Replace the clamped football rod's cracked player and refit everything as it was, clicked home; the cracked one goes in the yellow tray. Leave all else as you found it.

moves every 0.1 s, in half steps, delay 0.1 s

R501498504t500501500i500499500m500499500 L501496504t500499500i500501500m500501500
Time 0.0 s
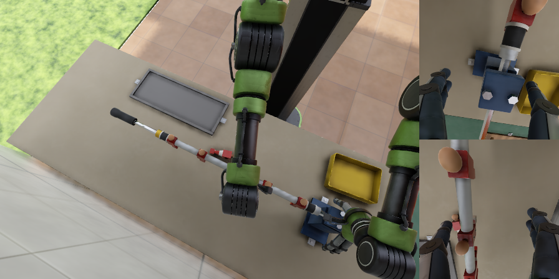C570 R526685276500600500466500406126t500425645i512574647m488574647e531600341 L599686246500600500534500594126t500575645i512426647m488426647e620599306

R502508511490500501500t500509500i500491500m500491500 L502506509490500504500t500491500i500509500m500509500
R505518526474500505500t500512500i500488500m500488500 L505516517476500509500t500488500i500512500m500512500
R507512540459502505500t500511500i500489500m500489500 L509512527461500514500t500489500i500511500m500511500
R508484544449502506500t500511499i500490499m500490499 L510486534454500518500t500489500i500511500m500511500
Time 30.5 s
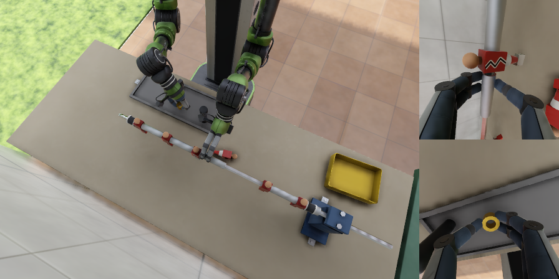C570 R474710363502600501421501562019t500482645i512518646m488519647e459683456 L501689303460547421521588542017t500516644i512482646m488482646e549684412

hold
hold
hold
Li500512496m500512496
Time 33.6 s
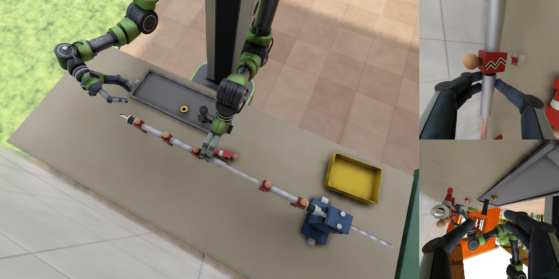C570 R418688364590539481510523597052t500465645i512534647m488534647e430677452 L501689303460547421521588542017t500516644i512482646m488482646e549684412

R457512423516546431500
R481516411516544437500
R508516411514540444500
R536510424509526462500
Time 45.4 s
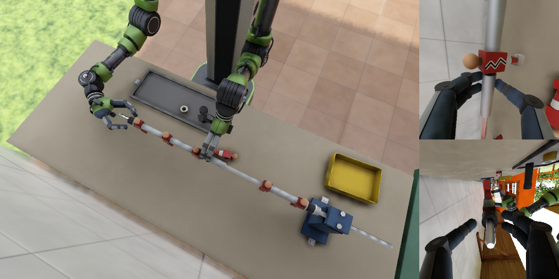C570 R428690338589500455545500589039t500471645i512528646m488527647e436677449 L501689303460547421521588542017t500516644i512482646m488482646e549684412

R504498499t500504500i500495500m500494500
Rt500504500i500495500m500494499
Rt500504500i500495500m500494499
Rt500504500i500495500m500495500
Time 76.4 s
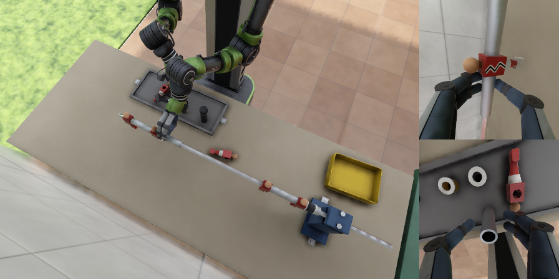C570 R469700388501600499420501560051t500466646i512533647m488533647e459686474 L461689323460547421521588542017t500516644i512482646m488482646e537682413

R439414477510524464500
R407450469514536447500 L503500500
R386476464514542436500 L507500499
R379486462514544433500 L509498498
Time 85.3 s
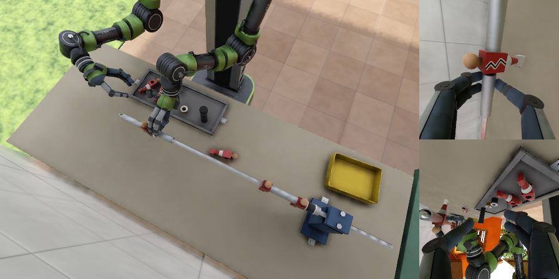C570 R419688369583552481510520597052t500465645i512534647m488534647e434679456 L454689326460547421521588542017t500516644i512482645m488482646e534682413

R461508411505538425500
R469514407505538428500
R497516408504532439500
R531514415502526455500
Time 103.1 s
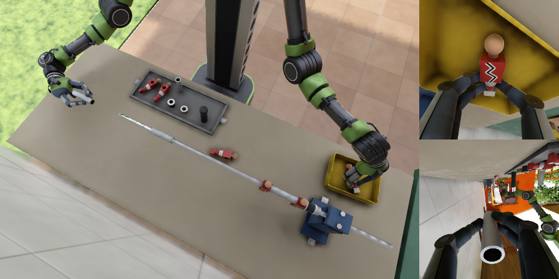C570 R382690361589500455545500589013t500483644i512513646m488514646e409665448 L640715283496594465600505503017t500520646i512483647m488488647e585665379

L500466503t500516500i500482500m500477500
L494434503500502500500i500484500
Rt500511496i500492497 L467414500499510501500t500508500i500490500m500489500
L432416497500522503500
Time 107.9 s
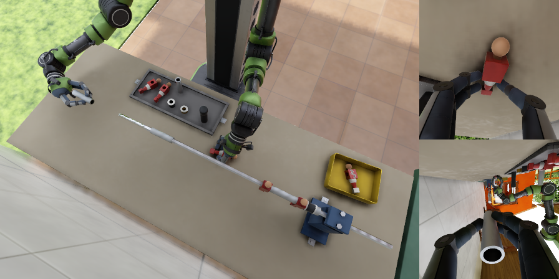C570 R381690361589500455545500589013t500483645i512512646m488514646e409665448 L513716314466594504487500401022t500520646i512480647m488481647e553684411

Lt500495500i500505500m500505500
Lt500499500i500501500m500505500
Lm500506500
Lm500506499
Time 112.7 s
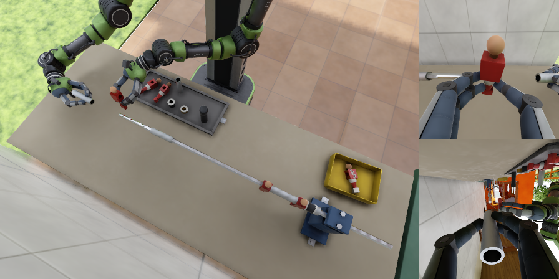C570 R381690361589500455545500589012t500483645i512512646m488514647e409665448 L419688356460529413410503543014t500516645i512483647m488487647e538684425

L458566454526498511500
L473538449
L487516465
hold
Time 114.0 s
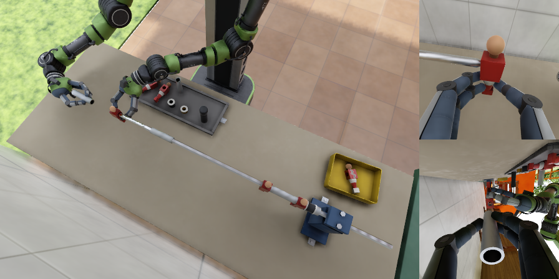C570 R381690361589500455545500589012t500483645i512512646m488514647e409665448 L417697347462536415408497540014t500516645i512483647m488487647e534683422

L562500470i500516493
L559498473
L540498482
hold
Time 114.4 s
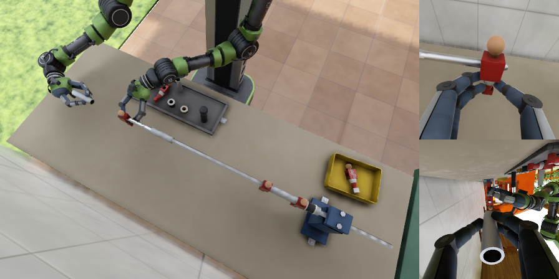C570 R381690361589500455545500589012t500483645i512512646m488514647e409665448 L426697342462536415408497540014t500516645i512483647m488487647e540684423

hold
hold
hold
hold
L503500500t500493497i500508497m500507497
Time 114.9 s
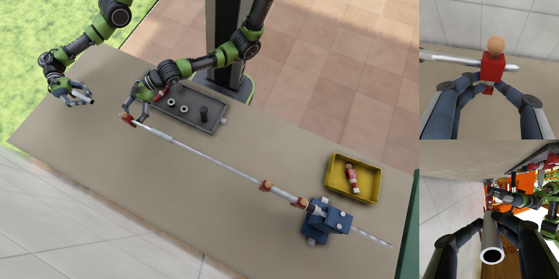C570 R381690361589500455545500589012t500483645i512512646m488514647e409665448 L427697341462536415408497540014t500516645i512483647m488487647e541685423

Lt500499500i500501500m500501500
L501500499t500501500i500499500m500498500
Lt500503500i500497500m500497500
Lt500504500i500497500m500495500
L507496505t500508500i500492500m500489500
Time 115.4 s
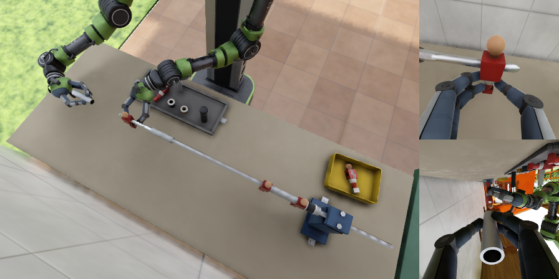C570 R381690361589500455545500589012t500483645i512512646m488514647e409665448 L427698341462536415408498540019t500518645i512481647m488485646e540684423

L517486528t500515500i500485500m500482500
L536476548t500514500i500488500
L568470538504496496500t500509500m500490500
L599470507506490492500
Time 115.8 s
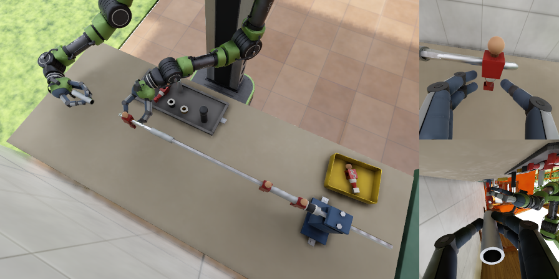C570 R381690361589500455545500589012t500483645i512512646m488514647e409665448 L430696345462536415408498540048t500533645i512468647m488469647e546686426

L620478466510488488500
R507498499 L630486441512488486500
R525498488 L635488431512492489500
R548498478 L639486435512496489500
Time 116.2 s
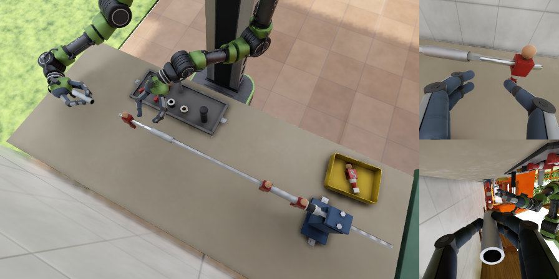C570 R382690361589500454546500589012t500483645i512512646m488514647e410665448 L449692340470544415406501534051t500535645i512466647m488466647e554686429

R572496466 L643486440512500492500
R587494461499500501500 L645488443512500492500
R592494459 L645492446510502493500
R590496459 L647492447510502493500
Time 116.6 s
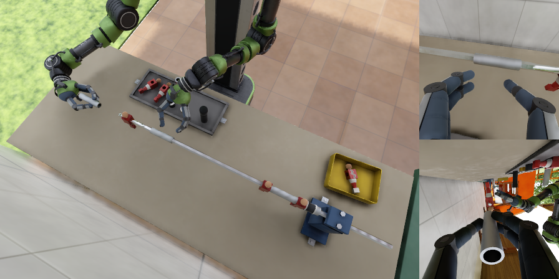C570 R393690355589500455545500589012t500483645i512512646m488514647e419671449 L473691330472551419406504534051t500535645i512466647m488466647e559687433

R580496462 L648490454509506495500
R566498469 L649484464504508499500
R543496482 L649472483498514504500
R523498493 L649458499490520509500
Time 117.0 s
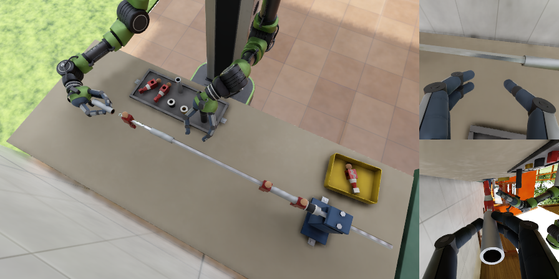C570 R405689349589501455545500589012t500483645i512512646m488514647e426674449 L497689323470555422408504538051t500535645i512466647m488466647e559686436

L646450518484528515500
L642448527477532519500
L625450532475534520500
L602458531477530519500
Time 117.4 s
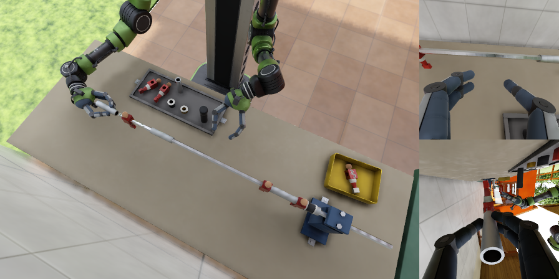C570 R407689349589500455545500589012t500483645i512512646m488514647e426675450 L521681325453544424415500552051t500535645i512466647m488466647e557686439

L564472523484520512500
hold
L510496505
hold
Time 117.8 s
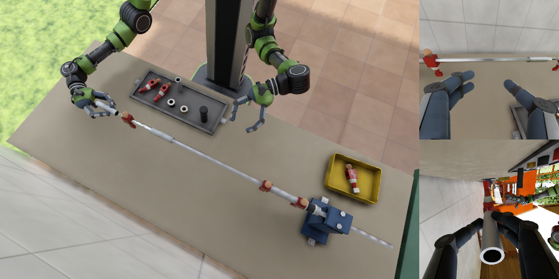C570 R407689349589500455545500589012t500483645i512512646m488514647e426675450 L531676329442534426421500562051t500535645i512466647m488466647e556686438

L501500501500500500500
hold
R506498497500498500500
R516496491499494499500
R529496484499492499500i500492497m500488495
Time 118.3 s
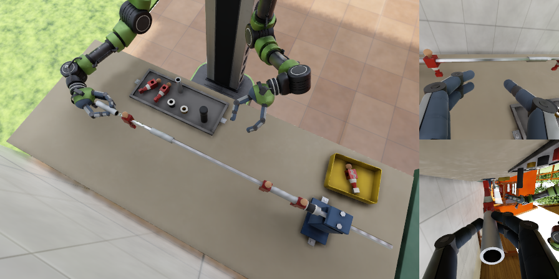C570 R407689348589500455545500589012t500483645i512512646m488514647e426674449 L531677329442534426421500562051t500535645i512466647m488466647e556686438

R538498482
R549498477
R564498472
R578498464
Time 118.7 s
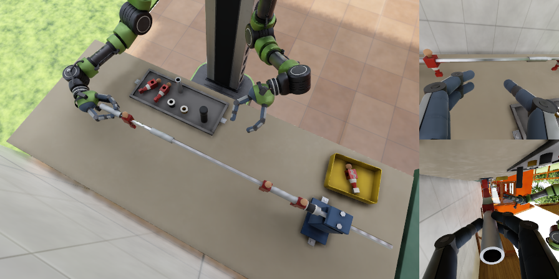C570 R414689345591500458542500591012t500483645i512512646m488514646e429675447 L531677329442534426421500562051t500535645i512466647m488466647e556686438

R585500460
R582500460
R575498464
R558498474
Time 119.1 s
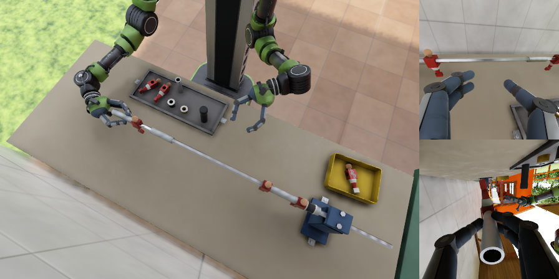C570 R427689338591500458542500591012t500483645i512512646m488514646e435676447 L531677329442534426421500562051t500535645i512466647m488466647e556686438

R535498485
hold
hold
hold
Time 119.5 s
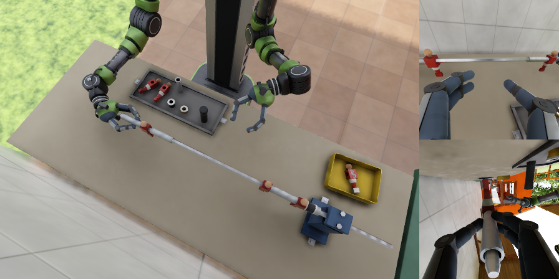C570 R433689335591500458542500591012t500483645i512512646m488514646e436677447 L531677329442534426421500562051t500535645i512466647m488466647e556686438

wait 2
R501498501t500505499i500496499m500494498
Rt500499500i500499500m500499500
Rt500499500i500501500m500502500
Rt500498500i500503500m500503500
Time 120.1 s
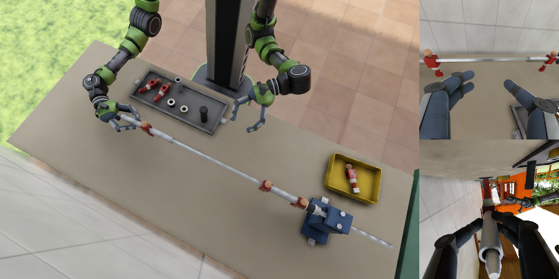C570 R433689335591500458542500591015t500482645i512513646m488514647e436677447 L531677329442534426421500562051t500535645i512466647m488466647e556686438

Rt500497500i500504500m500504500
R497498506t500492500i500511500m500510500
R472498517t500484500i500519500m500517500
R442500531t500487500
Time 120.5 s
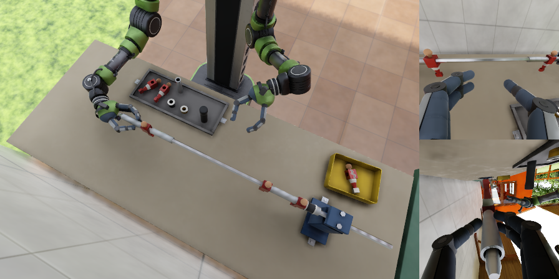C570 R433689335591500458542500591028t500476645i512520647m488521647e436677447 L531677329442534426421500562051t500535645i512466647m488466647e556686438

R404500550
R385498564500498503500
R403494581499490517500
R438488592497482535500
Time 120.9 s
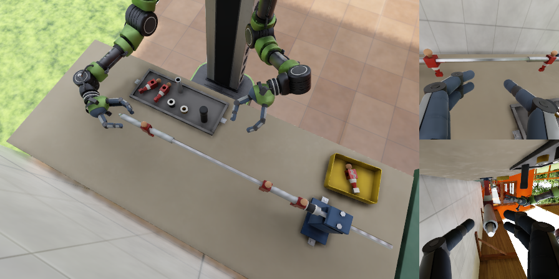C570 R418689343591500458542501591052t500465645i512534647m488533647e429675448 L531677329442534426421500562051t500535645i512466647m488466647e556686438

R487482599496472555500
R521480600494466568500
R540484597495464575500
R548492591495462578500
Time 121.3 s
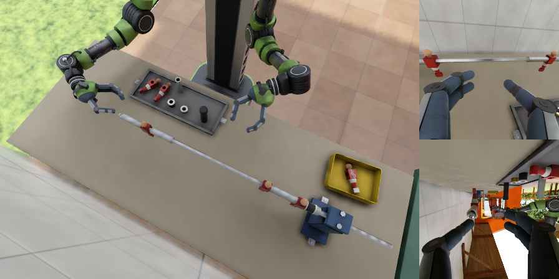C570 R415687359592528471526514596052t500465645i512534647m488534647e430678454 L531677329442534426421500562051t500535645i512466647m488466647e556686438

R550504584495462578500
R553514579495460578500
R553524573494460576500
R554530570494460576500
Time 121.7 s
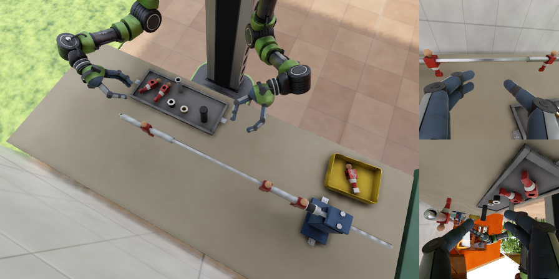C570 R422690374575565488497522598052t500465645i512534647m488534647e438681459 L531677329442534426421500562051t500535645i512466647m488466647e556686438

R554534567494462576500
R555536566495462578500
R555538566497462576500
R554540565495464575500
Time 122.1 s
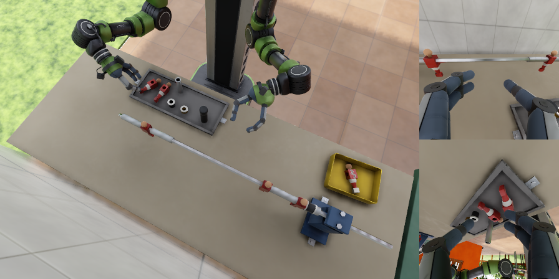C570 R430696385541591498467517593052t500465645i512534647m488534647e449685467 L531677329442534426421500562051t500535645i512466647m488466647e556686438

R546548559496468566500
R537554550496472555500
R524542532497482535500
hold
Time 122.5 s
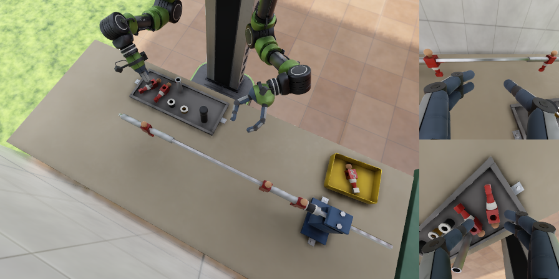C570 R437705394505600500447502585052t500465645i512534647m488534647e459687480 L531677329442534426421500562051t500535645i512466647m488466647e556686438

hold
R500502503
hold
hold
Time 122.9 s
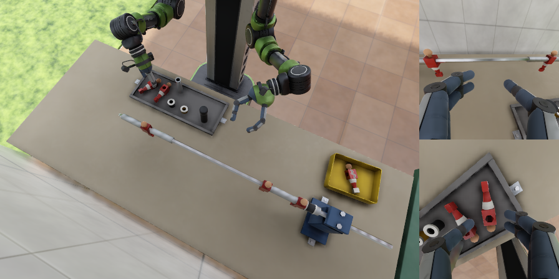C570 R437706395500600500445500583052t500465645i512534647m488534647e459687482 L531677329442534426421500562051t500535645i512466647m488466647e556686437

hold
R500514503500498500500t500504500i500496500m500495500
R501530501500494500500t500505500i500495500
R501540504i500495500m500495500
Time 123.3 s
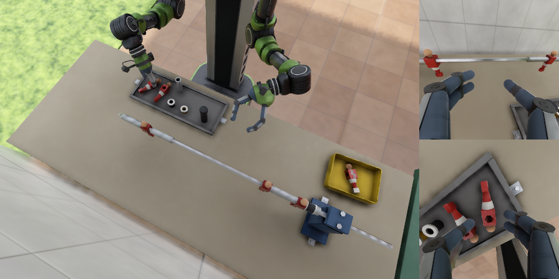C570 R438708395500600500444500583046t500468645i512532647m488531647e460687483 L531677329442534426421500562051t500535645i512466647m488466647e556686438

R503538503500494500500t500505500i500495500m500494500
R500526503t500505500i500495500m500494500
Rt500505500i500495500m500494500
Rt500504500i500495500m500494500
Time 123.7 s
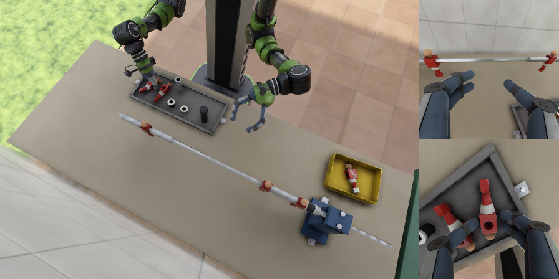C570 R438713395500600500442500581035t500473645i512526647m488524647e460687484 L531677329442534426421500562051t500535645i512466647m488466647e556686438

Rt500504500i500495500m500494500
R501500501t500504500i500495500m500494500
Rt500504500i500495500m500494500
Rt500499500i500495500m500499499
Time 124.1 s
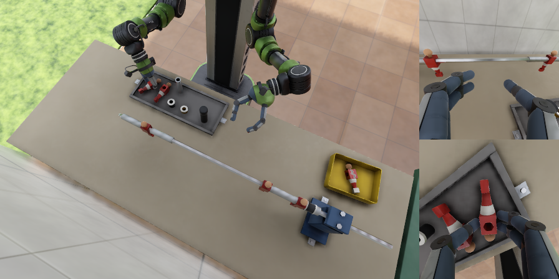C570 R438714395500600500442500581025t500477645i512520647m488519647e460687484 L531677329442534426421500562051t500535645i512466647m488466647e556686438

Rt500499500i500495500
Rt500504499i500498499m500496499
Rt500512497i500495498m500490498
Rt500518494i500490496m500486496
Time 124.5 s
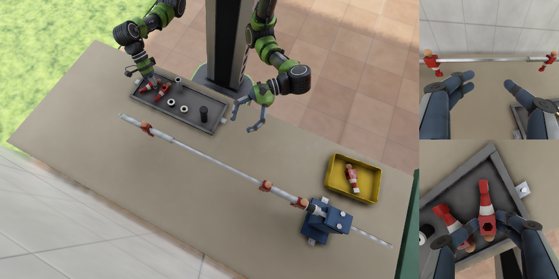C570 R438714395500600500442500581023t500478645i512518647m488517647e460687484 L531677329442534426421500562051t500535645i512466647m488466647e556686438

Rt500518493i500488496m500486495
R499482501i500487495m500485494
R496452498502502496500
R486428485502510482500t500516494
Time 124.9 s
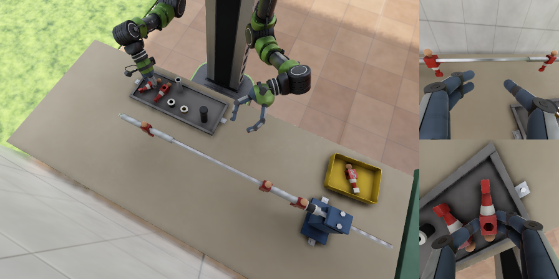C570 R438711395501600500442500581021t500479645i512518646m488517647e460687483 L531677329442534426421500562051t500535645i512466647m488466647e556686438

R472422469503520462500
R455432454504530442500
R447442445504534434500
R443450444505536428500
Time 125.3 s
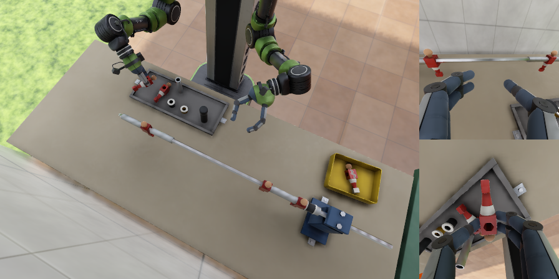C570 R432700389528596500456512589021t500479645i512518646m488517647e451685470 L531677329442534426421500562051t500535645i512466647m488466647e556686437

R446454444505538428500
R446458444505538428500
R447462442505538428500
R449466438505538428500
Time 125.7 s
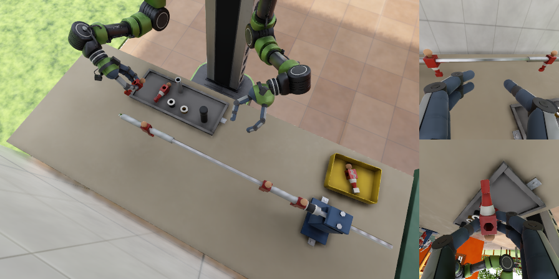C570 R424692379564577493483522596021t500479645i512518646m488517647e440682460 L531677329442534426421500562051t500535645i512466647m488466647e556686438

R451474434505540428500
R452482430505540428500
R457492426505538428500
R460498420505538428500
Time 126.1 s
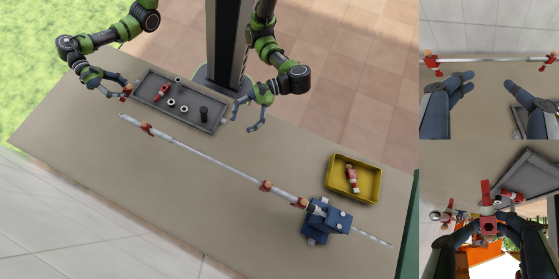C570 R417688366587545478514520597021t500479645i512518646m488517647e432679456 L531677329442534426421500562051t500535645i512466647m488466647e556686438

R461506416505538428500
R465512418506538432500
R471516427504534439500
R480512445503526456500
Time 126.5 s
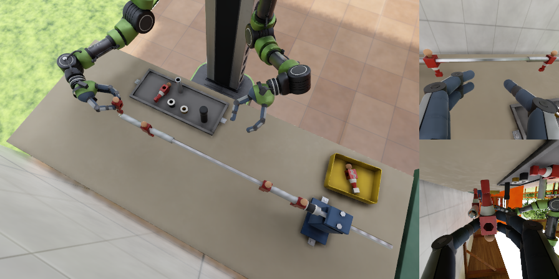C570 R411689352591510461539506592021t500479645i512518646m488517647e428676451 L531677329442534426421500562051t500535645i512466647m488466647e556686438

R491508470501516475500m500484494
R499502487
hold
hold
